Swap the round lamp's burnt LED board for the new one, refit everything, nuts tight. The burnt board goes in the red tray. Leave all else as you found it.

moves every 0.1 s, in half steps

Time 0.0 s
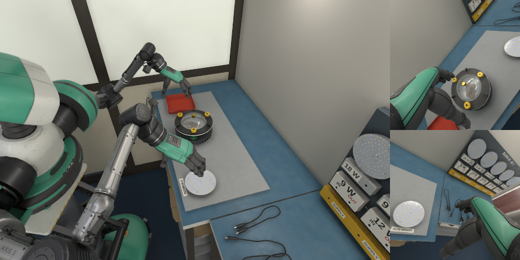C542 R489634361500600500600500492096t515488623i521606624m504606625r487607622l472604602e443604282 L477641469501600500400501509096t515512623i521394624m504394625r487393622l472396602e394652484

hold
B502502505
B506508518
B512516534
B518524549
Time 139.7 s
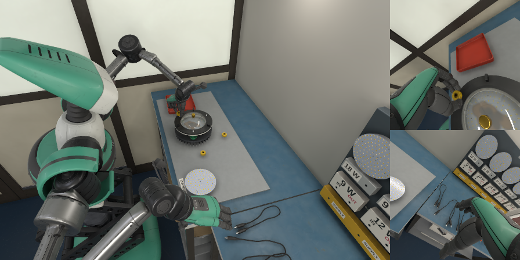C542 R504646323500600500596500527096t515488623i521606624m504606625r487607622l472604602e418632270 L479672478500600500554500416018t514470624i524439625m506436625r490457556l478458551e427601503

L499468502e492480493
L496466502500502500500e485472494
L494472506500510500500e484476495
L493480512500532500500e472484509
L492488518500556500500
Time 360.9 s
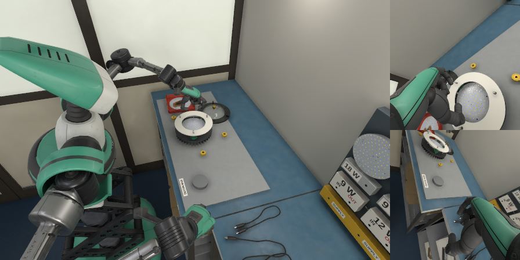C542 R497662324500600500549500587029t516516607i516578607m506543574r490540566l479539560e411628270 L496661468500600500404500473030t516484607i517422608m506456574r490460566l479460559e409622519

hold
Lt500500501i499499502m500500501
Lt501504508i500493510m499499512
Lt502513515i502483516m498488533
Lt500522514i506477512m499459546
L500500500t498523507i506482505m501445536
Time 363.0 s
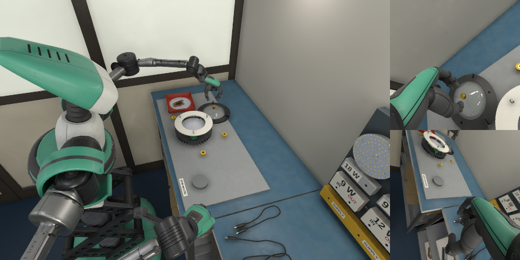C542 R497662324500600500549500587029t516516607i516578607m506543574r490540566l479539560e411628270 L523670506499600499403499476033t515477624i524429625m507429625r490460566l479460559e415626517

L521548531t500498499m500502499
L507546508t500501500m500501500
L500526500t500499500i500501500m500501500
Lt500494499i500503499m500503499r500500499l500500499
L500500500t500501500i500501500m499500500r500501500l500501500
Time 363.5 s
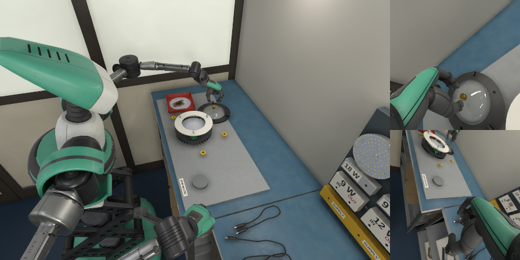C542 R497662324500600500549500587029t516516607i516578607m506543574r490540566l479539560e411628270 L524677509500600500403500476028t515475624i524432625m506431625r490460566l479460559e417629516

Lt500501500i500499500m500499500r500500501
Lr500500501
hold
L498510499
L498526499
L498534499
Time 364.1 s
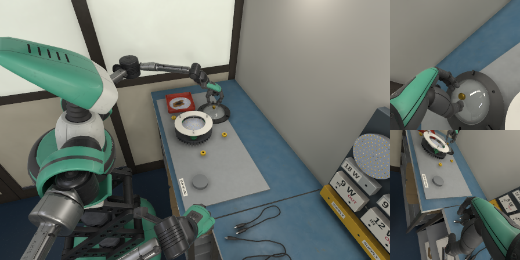C542 R497662324500600500549500587029t516516607i516578607m506543574r490540566l479539560e411628270 L524680509500600500403500476030t515476624i524431625m506430625r490460566l479461559e417630516

L500532500
L500522500
hold
hold
hold
Lt500496500i500504500m500504500
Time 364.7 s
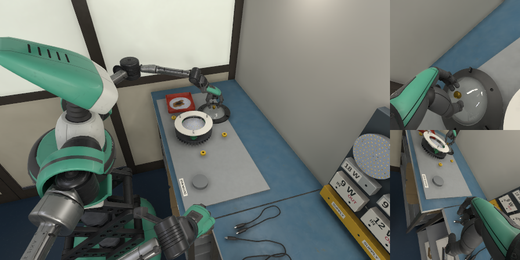C542 R497662324500600500549500587029t516516607i516578607m506543574r490540566l479539560e411628270 L524685509500600500403500476030t515476624i524431625m506430625r490460566l479461559e417632516

hold
Li500504500m500504500
Lt500497500i500504500m500504500
Lt500497500i500504500m500504500
Li500504500m500504500
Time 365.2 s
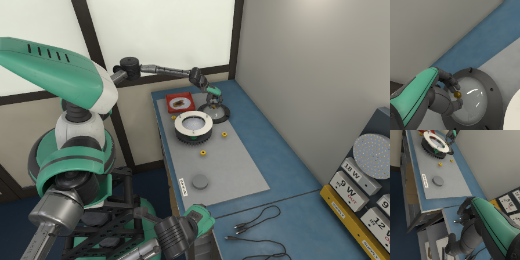C542 R497662324500600500549500587029t516516607i516578607m506543574r490540566l479539560e411628270 L524685509500600500403500476018t515470624i524437625m506437625r490460566l479461559e417632516

Lt500497500i500504500m500504500
Lt500497500i500504500m500505500
Lt500497500i500505500m500505500
Lt500501500i500505500m500499500
Li500505500m500499499
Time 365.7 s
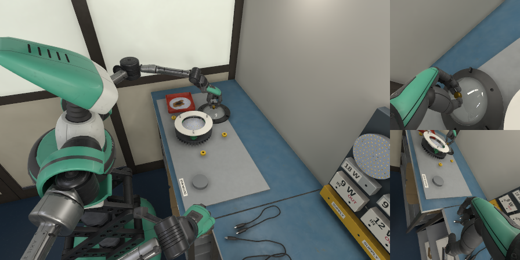C542 R497662324500600500549500587029t516516607i516578607m506543574r490540566l479539560e411628270 L525685509500600500403500476012t515468624i524442626m507441626r490460566l479461559e417631516

Lt500495499i499501499m500504498r500500499
Lt501490498i499503498m499507498r500500497l500499498
Ll501500497
L500482500t501490497i499505498r500500497l501499497
L499458502m500506497r500500497l501499497e497480501
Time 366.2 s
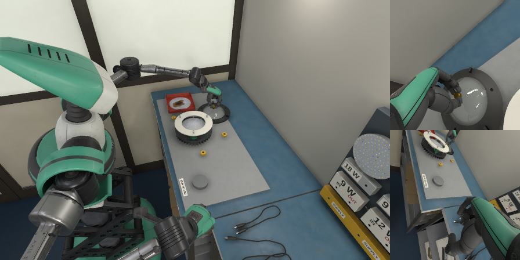C542 R497662324500600500549500587029t516516607i516578607m506543574r490540566l479539560e411628270 L524684509500600500403500476009t515467624i524444625m506441626r490460563l479461557e417631516

L500436500t501489497m500507497r500500497
L498430499r500500497l500500498
L498428499t500495499i500502500m500502500r500500497l500500498
L500448500t499504503i501500502m501499503r500500506l500501505
Lt499503503m501500503
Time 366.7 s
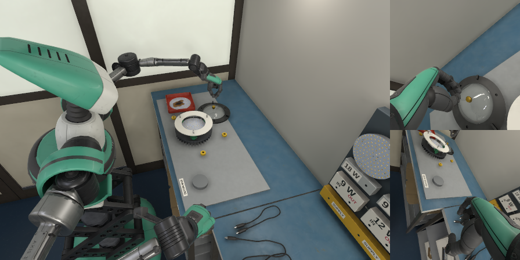C542 R497662324500600500549500587029t516516607i516578607m506543574r490540566l479539560e411628270 L524668509500600500403500476000t516458622i523447624m506448623r490460559l479460554e417626516

L500498500t499501502i500503501m500502502
Lt500496500m500503500
L500502500t500498500i500500499m500499500
L500508500t500505500i500493500m500492500
L500516500t500513500i502484501m500485500
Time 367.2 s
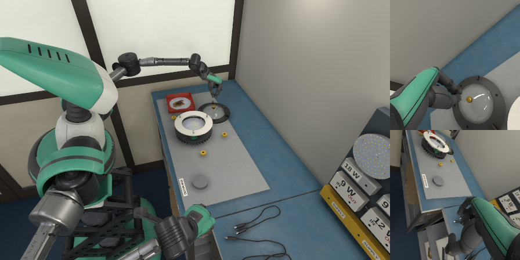C542 R497662324500600500549500587029t516516607i516578607m506543574r490540566l479539560e412628270 L524668509500600500403500476000t515460625i524448626m507446626r490460566l479461560e417626516

L500518500t500515500i500484500m500485500
L500516500i500488499
L500516500
L500518500
L500518500t500501500
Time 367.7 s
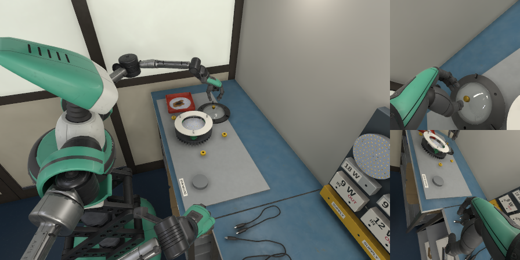C542 R497662324500600500549500587029t516516607i516578607m506543574r490540566l479539560e412628270 L525673509500600500403500476029t515475625i524431625m507431626r490460566l479461560e417628516

L500516500
L500516500
L500518500500498500500
L500518500
L500512500
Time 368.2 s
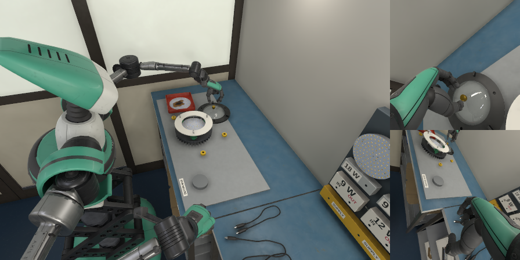C542 R497662324500600500549500587029t516516607i516578607m506543574r490540566l479539560e411628270 L525677509500600500403500475029t515475625i524431625m507431626r490460566l479461560e417629516

L500506500
hold
hold
hold
L496514500
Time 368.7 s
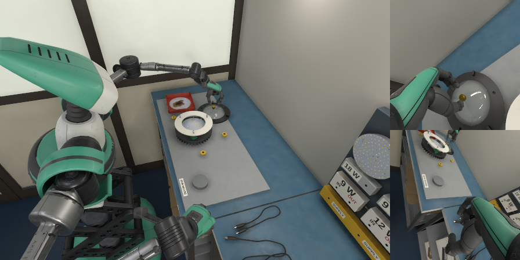C542 R497662324500600500549500587029t516516607i516578607m506543574r490540566l479539560e412628270 L525679509500600500403500475029t515475625i524431625m507431626r490460566l479461560e417630516

L496528500
L496534500
L497528501
L500516500
hold
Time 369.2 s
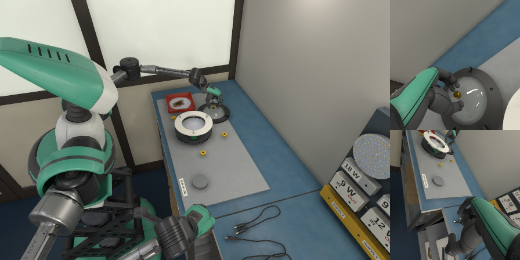C542 R497662324500600500549500587029t516516607i516578607m506543574r490540566l479539560e412628270 L524685509500600500403500475029t515475625i524431625m507431626r490460566l479461560e417632517

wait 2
Lt500494500i500505500m500506500
hold
Lt500494500i500505500m500506500
Lt500495500i500505500m500506500
Lt500495500i500505500m500506500
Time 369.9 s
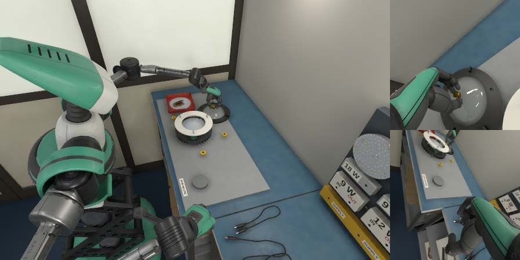C542 R497662324500600500549500587029t516516607i516578607m506543574r490540566l479539560e412628270 L524685509500600500403500475016t515468625i524437626m507438626r490460566l479461560e417632517

Lt500495500i500506500m500502499
Lt500499500i500506500
Lt500500499i500506500
Lt500496499i499501500m500503499
Lt501488497i499503498m499506498r500500498l500500499
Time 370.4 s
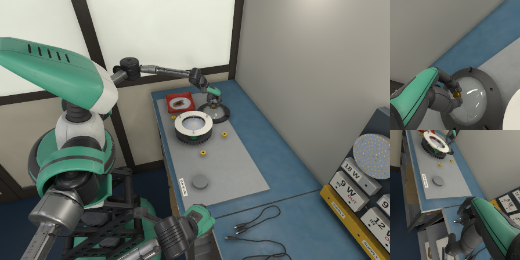C542 R497662324500600500549500587029t516516607i516578607m506543574r490540566l479539560e412628270 L524685509500600500403500475011t515467625i524443626m507439626r490460566l479461560e417632517

Lt502481494i498506497m499509497r500500497l500500497
Lt502480493i498508497m499510496r500500497l501500497
Li498509497r500500497
Lm500511495r500500497l501499497
Lt501481493r500500497
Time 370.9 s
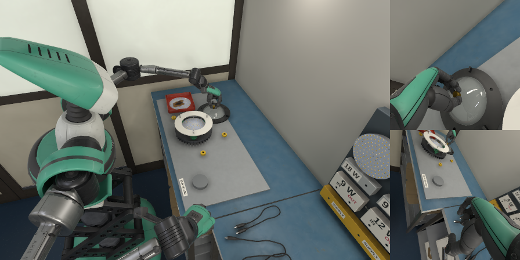C542 R497662324500600500549500587029t516516607i516578607m506543574r490540566l479539560e412628270 L524685509500600500403500475008t515464624i524444625m506439626r490460562l479461556e417632517

Lr500500497l500500498
Lt501480493r500500497l500500498
Li498509496l500500498
L500496500r500499498l500499498
hold
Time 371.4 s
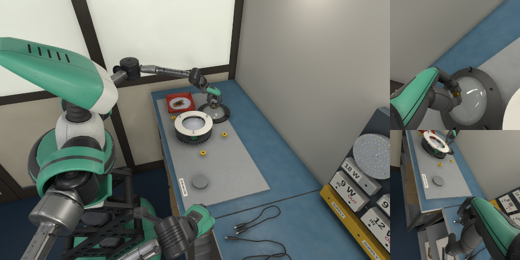C542 R497662324500600500549500587029t516516607i516578607m506543574r490540566l479539560e412628270 L524685509500600500403500475008t515464625i524444625m506439626r491460558l479460552e417632517

L500494500
L498492499i498508497r499499499l500499499
L498488499
L500484500
L500484500m499512495r500499499
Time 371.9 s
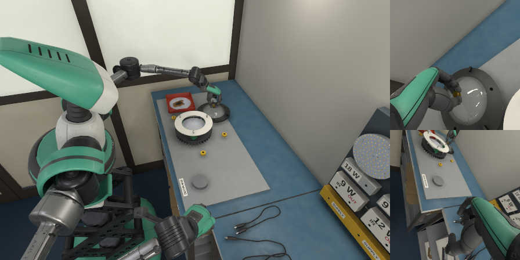C542 R497662324500600500549500587029t516516607i516578607m506543574r490540566l479539560e412628270 L524684509500600500403500475008t515464625i524444625m506439626r490459557l478459551e416632517

L500488500
L498490499
hold
hold
L500496500
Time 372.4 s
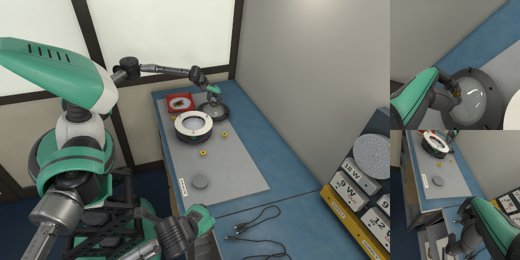C542 R497662324500600500549500587029t516516607i516578607m506543574r490540566l479539560e412628270 L524682509500600500403500475007t515464625i524444625m506439626r490458556l478459551e416631517

L500488500
L500472500e500486500
L498458499e500482500
L498454499e500484500
L498456499e498486499
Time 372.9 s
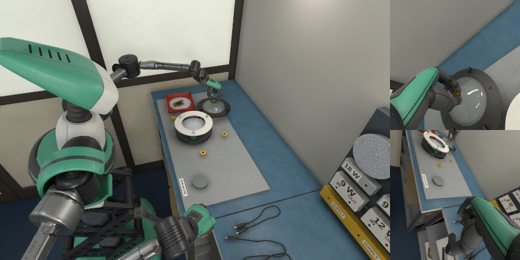C542 R497662324500600500549500587029t516516607i516578607m506543574r490540566l479539560e412628270 L524676509500600500403500475007t515464625i524444625m506439626r490458556l478459551e416628517

L500458500
L501456498
L498458499
L498456499
L498456499
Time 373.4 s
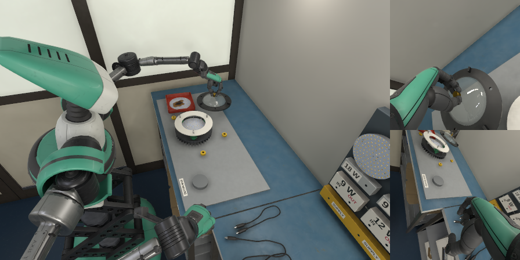C542 R497662324500600500549500587029t516516607i516578607m506543574r490540566l479539560e411628270 L524664509500600500403500475007t515464625i524444625m506439626r490458556l478459551e417625516

L493460492
L485466478t500481493m500513494r500499500
L476474465
L470486457
L465496452
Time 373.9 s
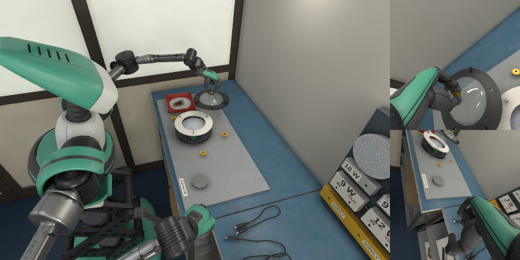C542 R497662324500600500549500587029t516516607i516578607m506543574r490540566l479539560e411628270 L518658501500600500403500475007t515464625i524444625m506439626r490457556l478459551e414624517

L463498448e483492506
L463498448503500499500
L466496448
L465496449
L463496448
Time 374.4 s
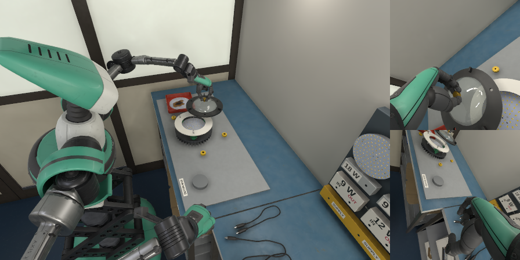C542 R497662324500600500549500587029t516516607i516578607m506543574r490540566l479539560e412628270 L510658488501600501403501475007t515464625i524444625m506439626r490457556l478459551e410623519

L465496449
L465496449
L466498448
L465498449
L466496450e501488498
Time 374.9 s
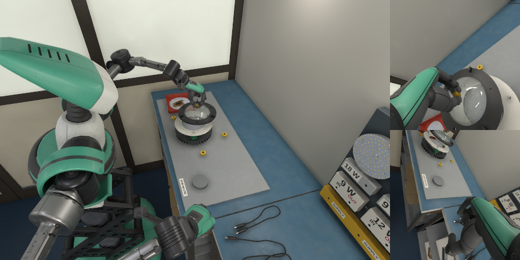C542 R497662324500600500549500587029t516516607i516578607m506543574r490540566l479539560e412628270 L500659475501600501403501475007t515464625i524444625m506439626r490457556l478459551e409623519

L469496454
L475498467503500499500
L487498486
hold
hold
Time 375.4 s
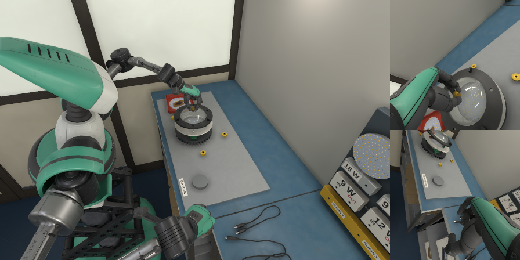C542 R497662324500600500549500587029t516516607i516578607m506543574r490540566l479539560e411628270 L496659468501600503403502475007t515464625i524444625m506439626r490457556l478459551e409621519

hold
L499506497m500514493
L499514497498500499500
L499518497498498499500
L498514499501498498500
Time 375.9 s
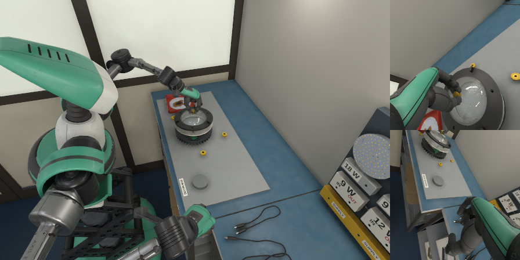C542 R497662324500600500549500587029t516516607i516578607m506543574r490540566l479539560e411628270 L496662467501600502403502474008t514464625i524444625m507439626r490457556l478459551e409622519

L498508499
hold
hold
hold
L500498500503492502500
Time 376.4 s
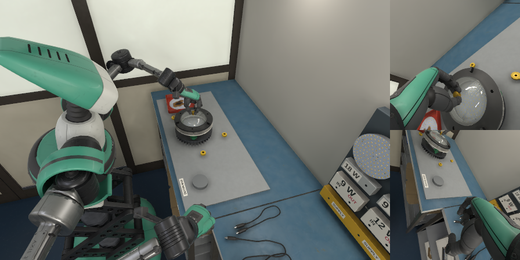C542 R497662324500600500549500587029t516516607i516578607m506543574r490540566l479539560e411628270 L496663467501600503404502473008t514464625i524444625m507439626r490457556l478459551e409623519

L502502501507486504500
L501506498505490503500
L500508500
L498510499
L498508499
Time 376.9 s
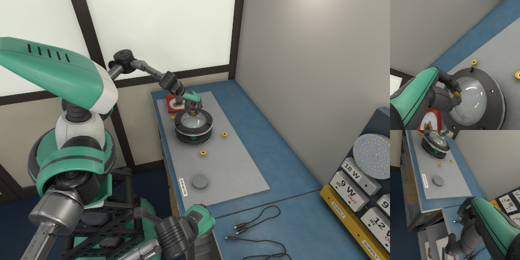C542 R497662324500600500549500587029t516516607i516578607m506543574r490540566l479539560e411628270 L496666468499600505405501468008t514464625i524444625m507439626r490457556l478459551e412623518

L498508499t502480493i498507498
L500508500
L500504500
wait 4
L498500499t501490497i499503499m499508497
Lt500499500i500501500m500501500
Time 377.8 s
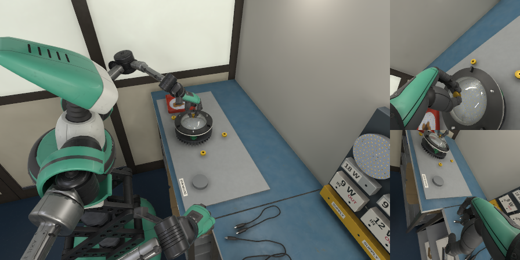C542 R497662324500600500549500587029t516516607i516578607m506543574r490540566l479539560e411628270 L496668468499600505405501468008t514465625i524444625m507439626r490457556l478459551e412624518

Lt500501500i500499500m500499500
Lt500501500i500498500m500498500
Lt500502499i500497499m500498499
Lt500502500i500497500m500498500
Lt501508500i500490500m500493499r500501502l500500502
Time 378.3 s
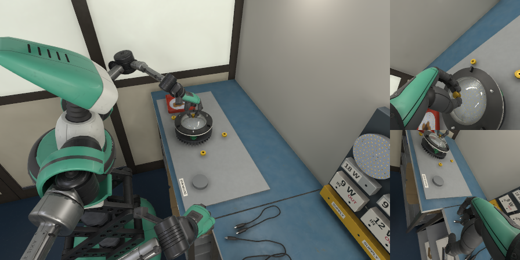C542 R497662324500600500549500587029t516516607i516578607m506543574r490540566l479539560e411628270 L496668467499600505405501468014t514468625i524441625m507436626r490457556l478459551e412624518

Lt501512500i500486500m500489499r500502506l500501503
Lt501510499i500489500m499493499r500501505l501502506
Lr500501503
Lt500501500r500500502l500500503
Lm500501500r500500502l500500502
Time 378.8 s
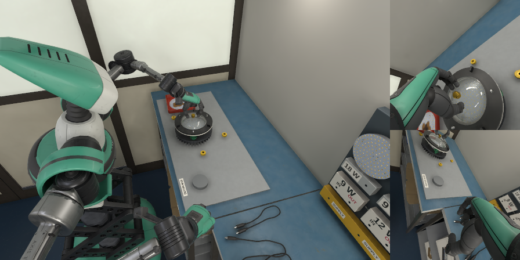C542 R497662324500600500549500587029t516516607i516578607m506543574r490540566l479539560e411628270 L496668467499600505405501468036t515479624i524428625m506427625r490459562l479461557e412624518

L500486500r500500502l500500502
L500462500r500500502
L504450489r500500502
L510454467498502499500l500500501e527476486
L518470437r500501501e550472474
